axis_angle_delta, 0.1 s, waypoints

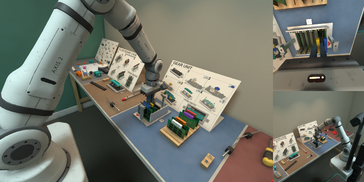R 577 84 102, 0 0 -100, -100 -6 0, 9. Base. Camera 171 -338 517, 51 70 -51, 82 -58 3

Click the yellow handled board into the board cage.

position: 0.0 0.0 0.3; rotation: 0.28 0.36 -0.89 0.6; gripper: 0.0
base: 0.0 0.0 -0.1
